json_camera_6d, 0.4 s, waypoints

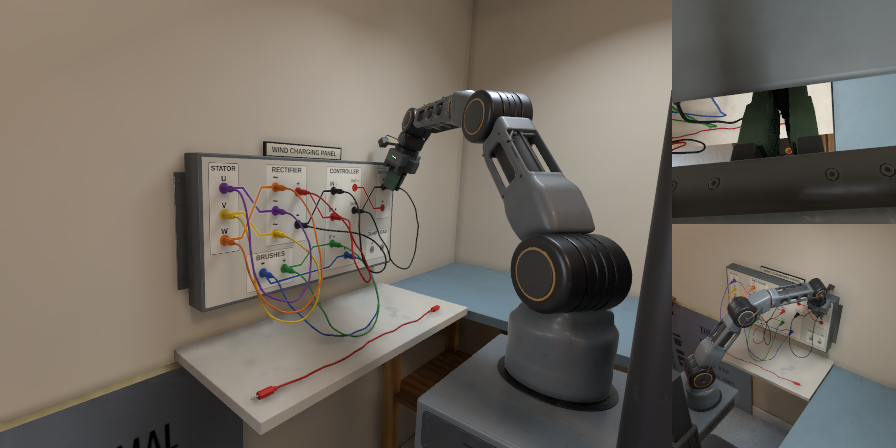R 166 -116 1096, -32 85 41, 68 -10 72, 12. Base. Camera 378, 3 -99 -15
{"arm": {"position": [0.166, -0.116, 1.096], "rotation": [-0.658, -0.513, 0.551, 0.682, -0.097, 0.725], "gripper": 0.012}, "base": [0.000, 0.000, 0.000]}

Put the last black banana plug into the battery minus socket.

{"arm": {"position": [0.155, -0.119, 1.108], "rotation": [-0.654, -0.522, 0.548, 0.684, -0.100, 0.722], "gripper": 0.000}, "base": [0.000, 0.000, -0.001]}
